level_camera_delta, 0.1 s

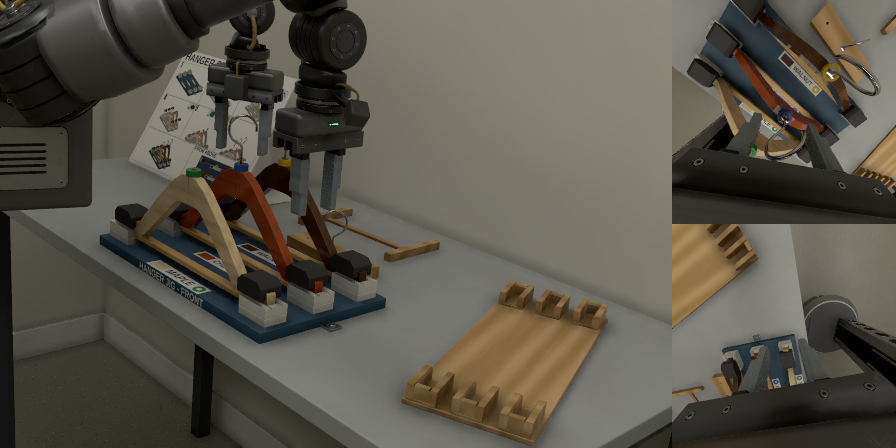R 0 316 1069, 0 100 0, -73 0 -68, 40. L -121 316 1361, 0 100 0, 95 0 -32, 60. Base. Camera 1359, 3 30 95, 100 -9 0

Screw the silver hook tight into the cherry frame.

R500500500 L500499500500436500500 B500500500
